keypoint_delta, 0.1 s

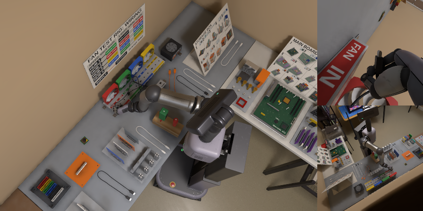R -210 1591 611, -69 40 60, -67 -5 -74, 0, tips 22 46 82, 17 39 91, 5 39 51, -9 37 45. Base. Camera 2443, 4 93 36, 100 -5 0

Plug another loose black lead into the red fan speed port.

R501502500t497511494i505481479m500500501r500500501 B500500500
